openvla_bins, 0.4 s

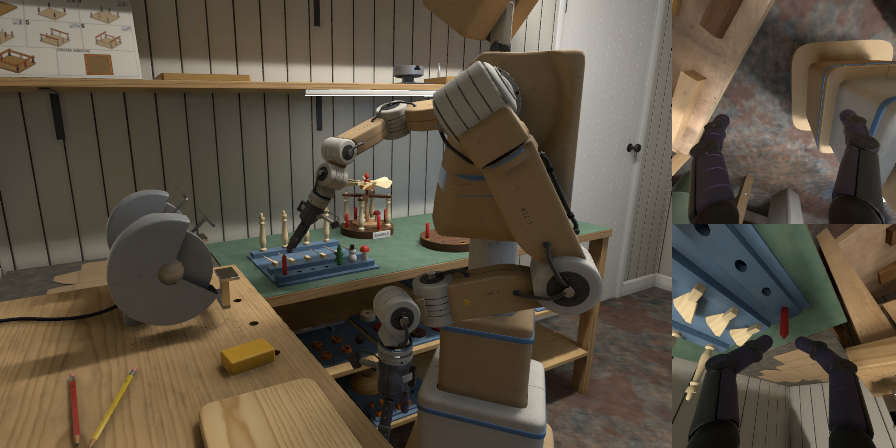R -124 64 1289, -48 82 31, -22 23 -95, 26, tips 0 -21 146, 0 21 146. L 105 373 810, 2 97 24, 40 -23 89, 126, tips 0 75 146, 0 -74 147. Base. Camera 1263, -1 -97 -24

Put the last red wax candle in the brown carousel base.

115 152 137 128 128 128 52 128 128 128 128 128 128 128 128 128 128 128 128 255 128 128 128 128 128 128 128 128 128
